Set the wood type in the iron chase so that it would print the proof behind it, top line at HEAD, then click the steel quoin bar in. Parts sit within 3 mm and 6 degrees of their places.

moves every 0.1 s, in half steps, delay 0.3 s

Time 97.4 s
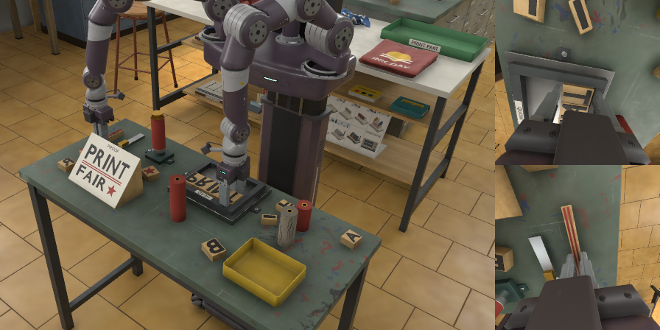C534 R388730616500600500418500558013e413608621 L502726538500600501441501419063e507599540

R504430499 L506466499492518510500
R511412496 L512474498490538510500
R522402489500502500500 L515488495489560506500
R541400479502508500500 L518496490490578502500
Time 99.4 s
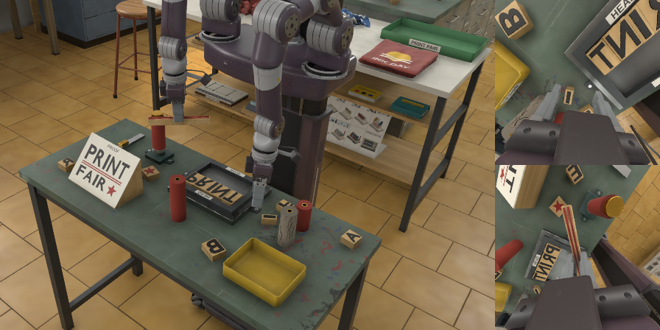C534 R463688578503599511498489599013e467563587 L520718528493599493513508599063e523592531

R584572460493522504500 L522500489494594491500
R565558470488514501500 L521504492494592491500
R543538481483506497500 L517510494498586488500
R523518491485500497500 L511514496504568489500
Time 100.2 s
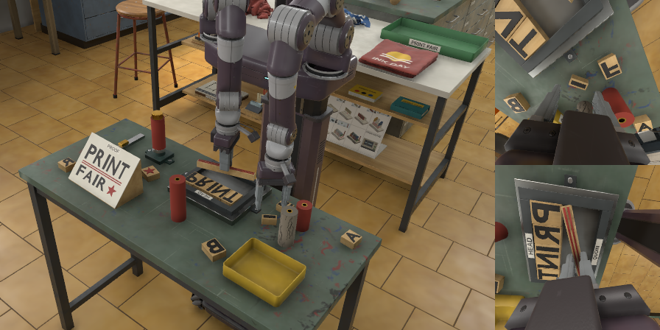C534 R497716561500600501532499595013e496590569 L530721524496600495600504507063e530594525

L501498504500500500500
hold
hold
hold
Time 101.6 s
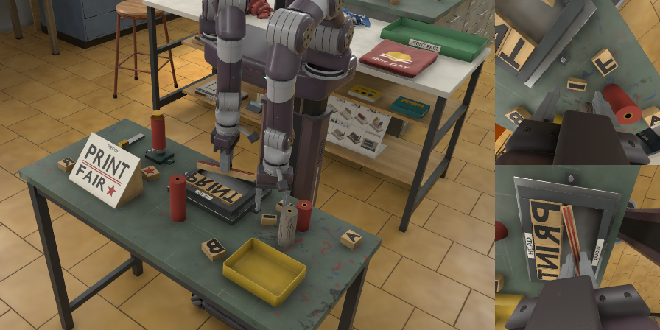C534 R496717561500600500531500595013e495591570 L530722523500600500600500495063e530595524

R500524502498502500500
R500522500498506500500
R498518498500510500500 L498500502
R492512493500520500500 L496512503
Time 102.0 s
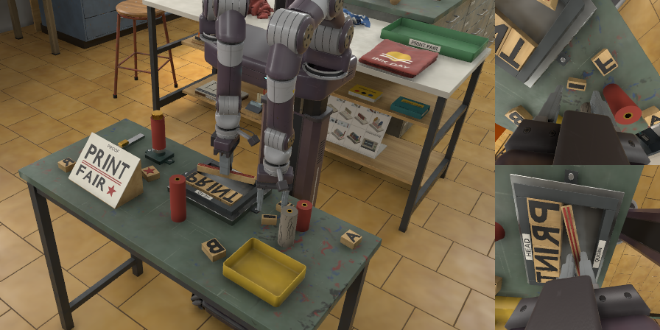C534 R497720561500600501531499595013e495594570 L530722523500600500600500495055e530595524

R490506490500530500500 L497526505500498500500
R490502490500532500500 L497532505
R492500491498528500500 L499532504
R495502495498518500500 L498522502
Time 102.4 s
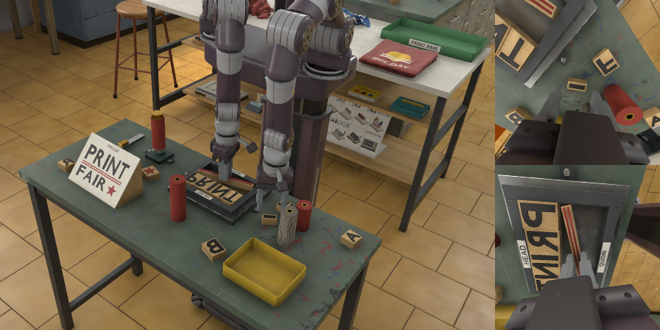C534 R496725560500600500540500592013e495598568 L529723524500600500600500495055e529596523

R498502498500510500500 L498512502
R498502502
L500500502
hold
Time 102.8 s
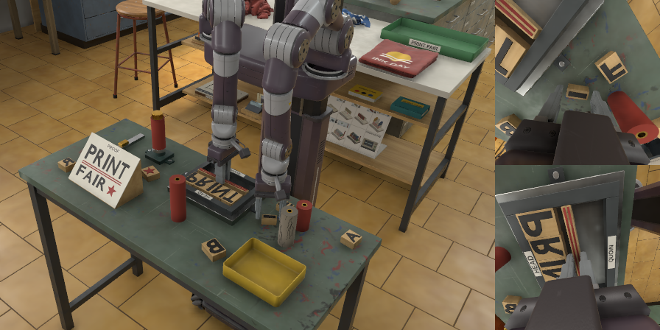C534 R494725557500600500557500582013e493599567 L529730524500600500600500496055e528603522

L500498502
hold
hold
R500498502500500500500
hold
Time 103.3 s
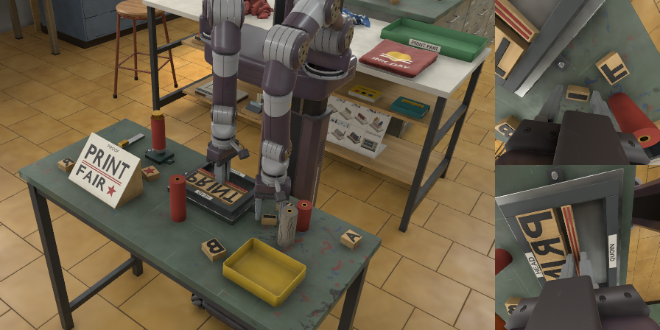C534 R494725557500600500559500581013e493599567 L529731524500600500600500496055e528604522

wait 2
R499500504500500500510 L500498502500498500460
R500498502500500500505 L500498502500498500460
L500498502500500498460
hold
R498494502 L498494502
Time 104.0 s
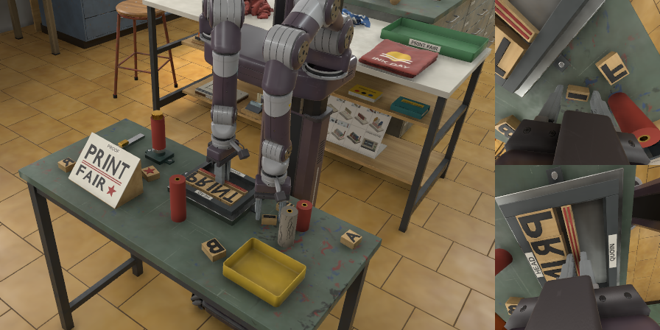C534 R494725557500600500559500581018e493599567 L529731524500600500600500497041e528604522

R498480502 L498482502
R495470503 L497464507
R483468508 L493444514
R464472512502502500500 L484436522498494502500
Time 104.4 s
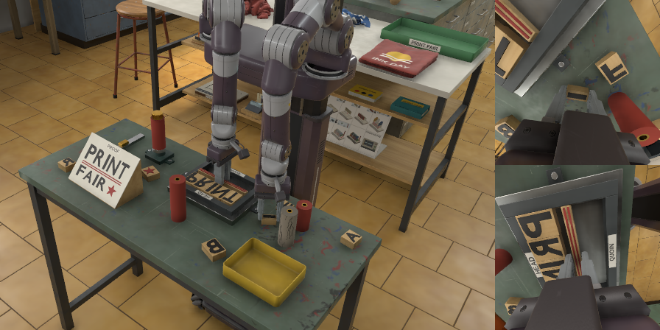C534 R494725557500600500559500581018e493599567 L529730524501600500600500497041e528603523

R437486519510508500500 L473446536498482502500
R407498526514514499500 L460460553499468504500
R382502533514522497500 L449474568499452504500
R369500538509526496500 L439486580501438506500
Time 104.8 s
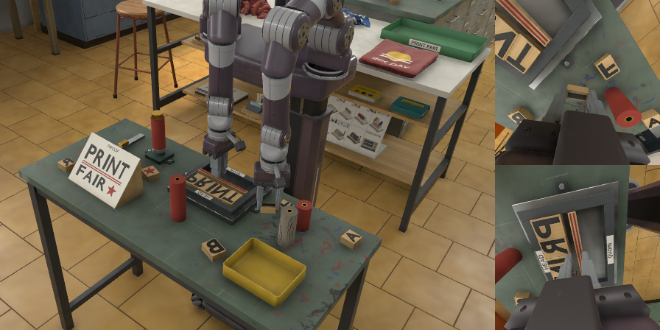C534 R490718558500600501560499580018e489592568 L527720526500600499600500499041e527593526

R363500541504526497500 L433492592503430505500
R371504537500524500500 L434498594505430503500
R390510531495518503500 L437502589506436501500
R415514524491510506500 L442506582506444501500
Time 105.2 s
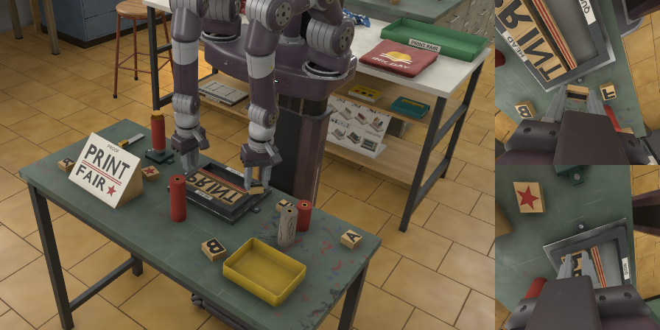C534 R466718564504599509571491570018e466592568 L517714539498600497594503533041e516587540

R444514514489504508500 L451510569506460499500
R469510509488502511500 L461512555505474497500
R488504502 L475512536
Re481498479 L486510521
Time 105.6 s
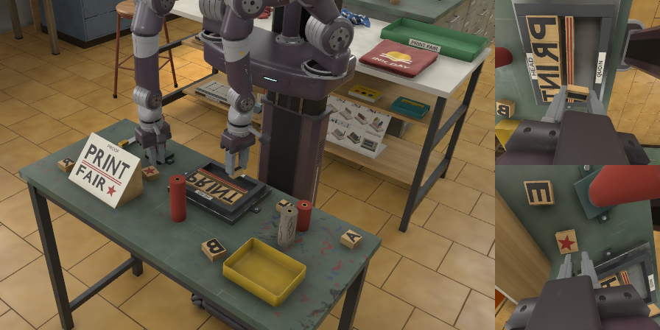C534 R441720571505600505580493560018e445595578 L503714558499600498568502573041e504587560

Re483498477 L494504509
Re483496477
Re483496477
Re483496477
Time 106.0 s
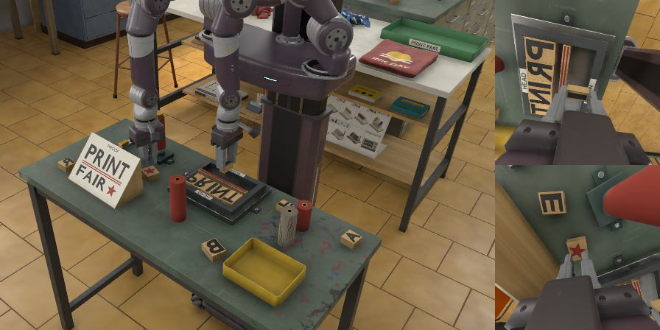C534 R436722572500600500580500560018e443596580 L497717567501600500560500580041e500590568

R502498502e483496477
Re483496477
Re483496477
Re483496479
Re483496479
Re483496477
R504496501 L504500499
Re485496477
Re485498477
Re483498477
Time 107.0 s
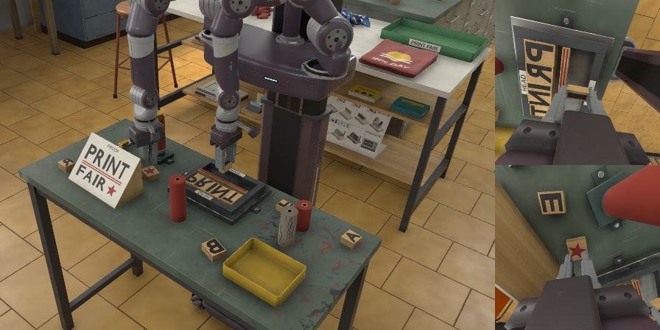C534 R436722572500600500580500560018e443596580 L496717567500600500560500580041e500590568

Re483498477
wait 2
R502498500500500500540 L504508499
R502498500500500500540 L504518497
R502498500500500500540 L502526498
L500526498
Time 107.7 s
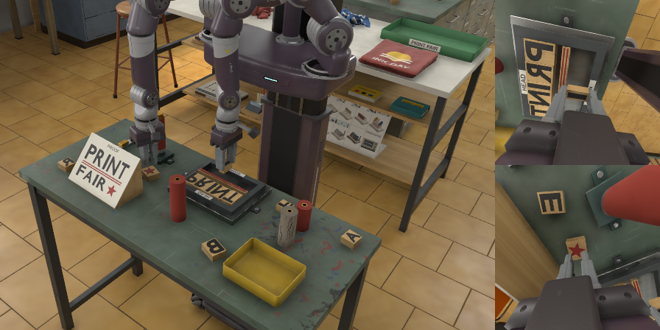C534 R437722572500600500580500560018e443595580 L497717567500600500560500580041e500590568

L496518491
R502502502 L490508484
R503514504 L488500482
R501526504 L491498486
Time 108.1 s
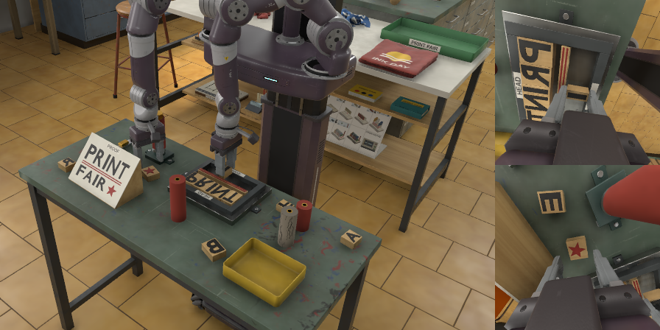C534 R437722571500600500580500560060e443595580 L496723567501600500560499580041e499596567

R498532502 L500498498
R500532502 L508500509
R502522502 L513500516
R502510502 L514502518
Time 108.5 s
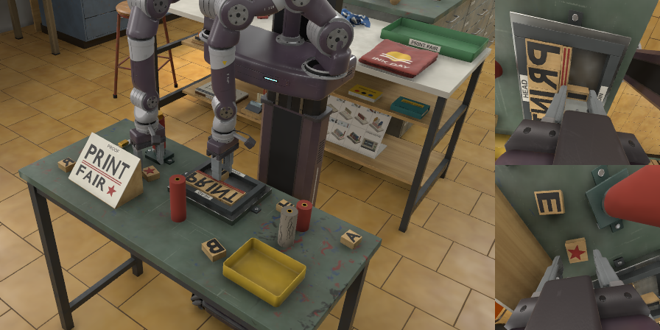C534 R437725572500600500580500560060e443599580 L494724563501600500560499580041e498597564

Re512510518 L511508512
L507512505
Re508502511 L502508502e496508499
Re505502505 Le500504500
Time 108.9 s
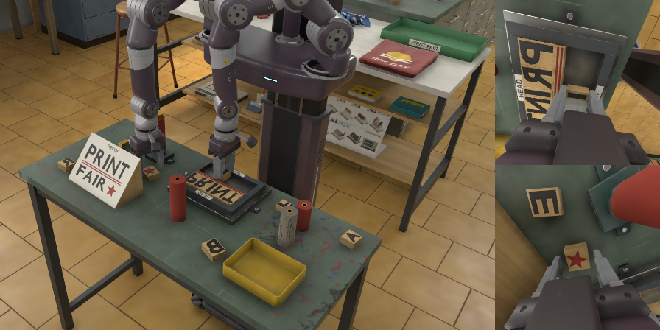C534 R436730572500600500580499560060e442604579 L496724566500600500560500580041e498597566

hold
R502498500
hold
hold
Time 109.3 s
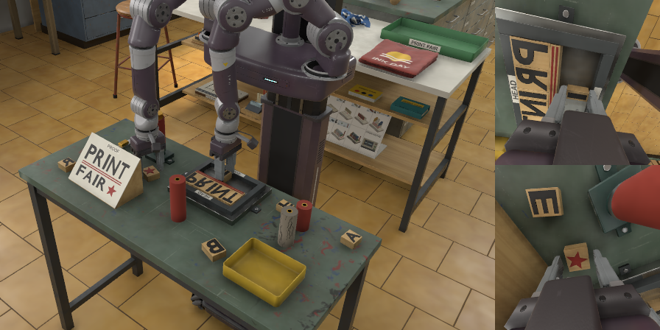C534 R436731572500600500580500560060e443604581 L496726566501600500560500580041e498599567

R502498502500500500460 L504500499500500500510
R502498502500500500460 L504500499500500500508
R502498500500500500460
R502498500500500500490
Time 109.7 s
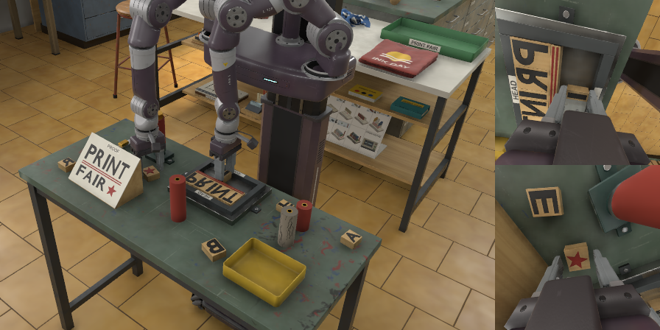C534 R436730572500600500580500560060e443604581 L496726566500600500560500580041e498599567

R502496500500500502490 L500496502
R500484500500500502490 L500484502
R502466502500498500500 L504464499
R510440500505488495500 L511436492498498500500
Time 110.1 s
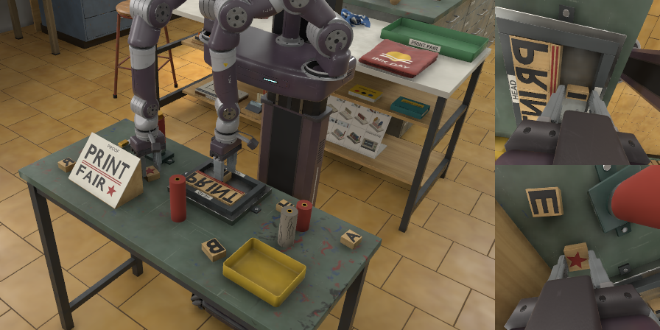C534 R436730572500600500580500560041e443604581 L496726566501600500560499580049e498599566

R520422498512474489500 L520410479500496500500
R535436493512450489500 L538398459500486500500
R550458487506428491500 L557394441500474500500
R566478484502414491500 L574392425500460500500
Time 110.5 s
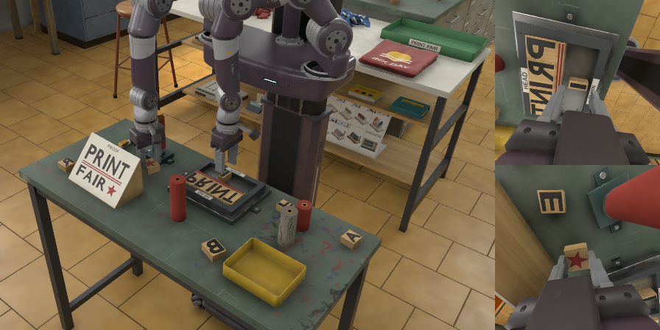C534 R437721572502600503576497565041e444597582 L498715565500600500559500581049e500591566

R574492482498406492500 L589394416500450500500
R578498482496404493500 L599414416502446498500
R578498482496404493500 L603434417502442498500
R576500484498406492500 L604466419500442498500
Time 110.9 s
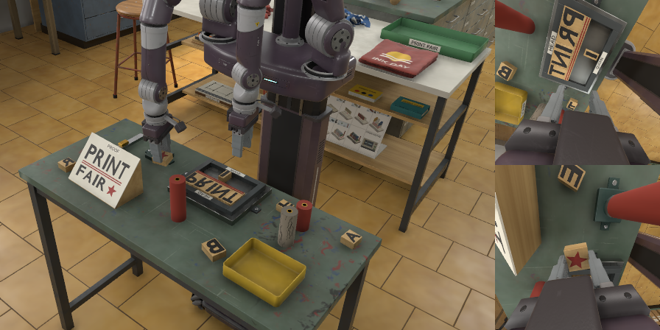C534 R449713569505599510529490595041e453589579 L510692551499600500539500592049e517568558

R578500484498404490500 L606496423499444496500
R578500482498402490500 L609526426499444496500
R578498482498404490500 L612552431498442498500
R578498482498404492500 L616576437498442498500
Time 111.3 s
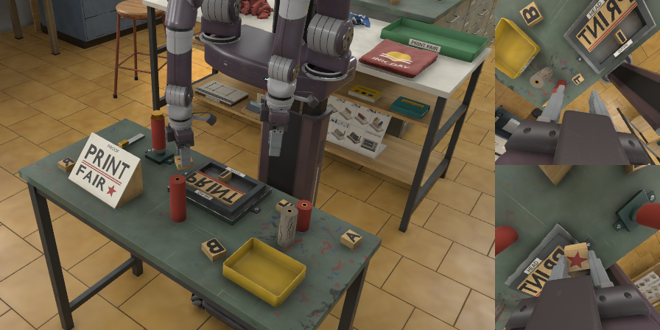C534 R466713565502599511457491590041e467588573 L532681533499600501497499600049e540556549

R578500482498404492500 L618594440498444498500
R578500484500404492500 L621604446498446498500
R578500484502402489500 L619604453498450498500
R576500482502404489500 L603594464498462498500
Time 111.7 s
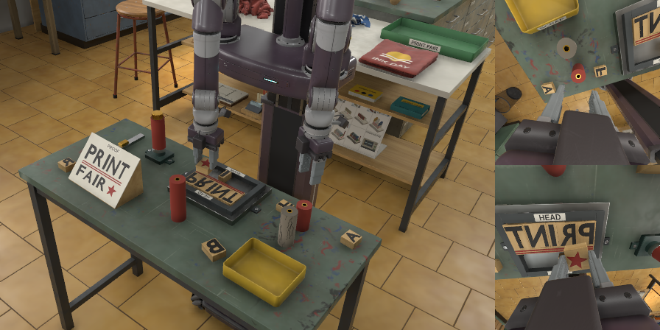C534 R483713560500599510407496537041e482588570 L555694518499600501456499590049e555565532

R574502482500404490500 L586582474498476498500
R564506485496410491500 L560556483498488498500
R555512489494418491500 L539534490
R536514495488442492500 L518514496
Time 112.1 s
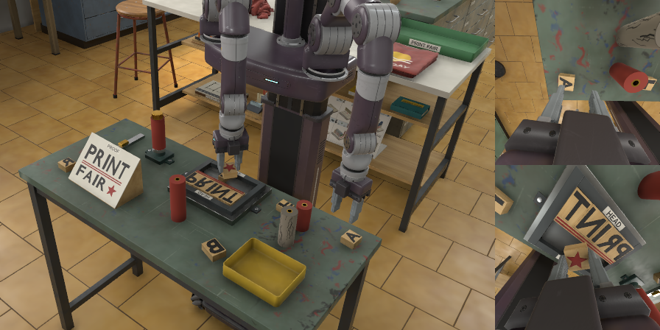C534 R501713556498599511406502465041e497589569 L579715508500600501429499571049e575587518

R522512495484464493500 Le522500448
R508506498489484496500 Le518496449
Le518496447
R500498502 Le518496447
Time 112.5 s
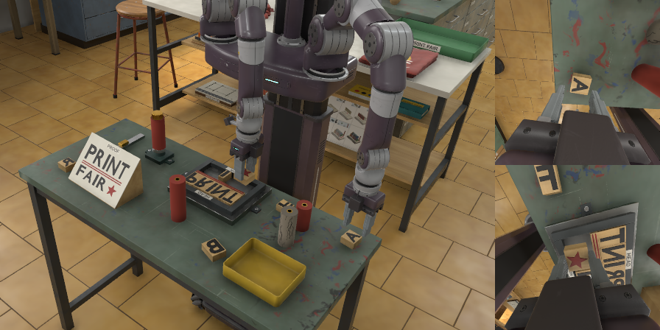C534 R511716553499600504438502422041e506592570 L586722506500600501427499568049e583596516

Le518494447
Le518494447
Le518494447
Le517494445
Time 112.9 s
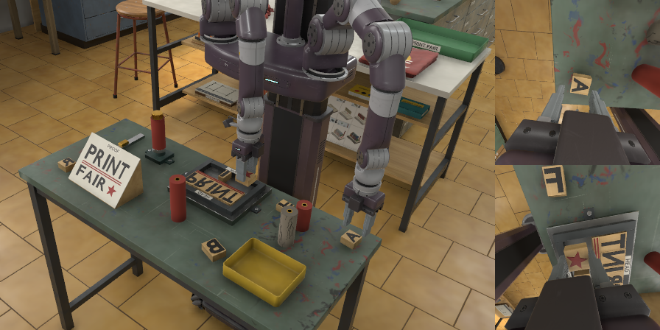C534 R512717553500600500441500419041e506592571 L586722506500600500427500568049e583596516

Le517494445
Le517494445
Le517494445
R499498504 Le517494445
R497500505 L497496505
R496500503 Le517494445
Le517494445
Le519496445
Le519496445
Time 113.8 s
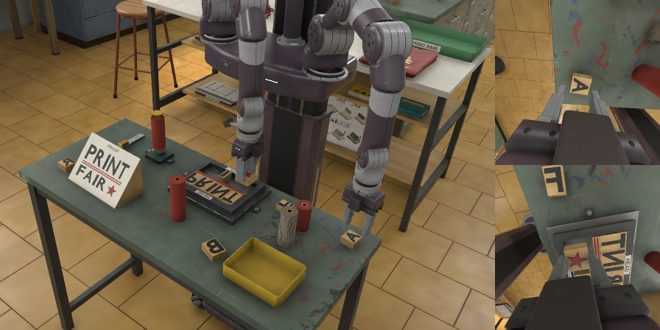C534 R512717553500600500441500419041e506592571 L586722506500600500427500568049e582596516

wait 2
R503506504 L495512505498500500511
R505518503 L491528506e501528484
R504526501 L493534504500498500500e503534475
R500528502 L496532503e505532476
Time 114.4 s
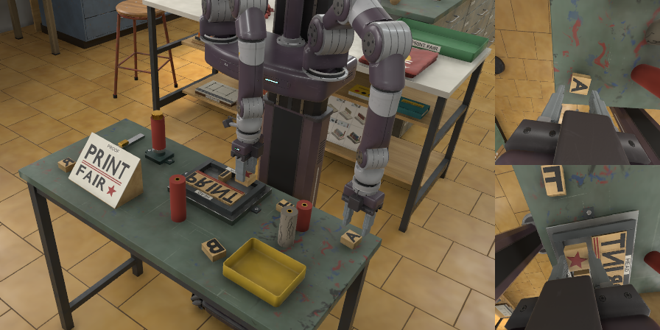C534 R511717553500600500441500419041e506592570 L585722506500600500427500568049e582596516

R498526502 L498522502
R498520502498500498500 L499512504
R499510504
R500504502
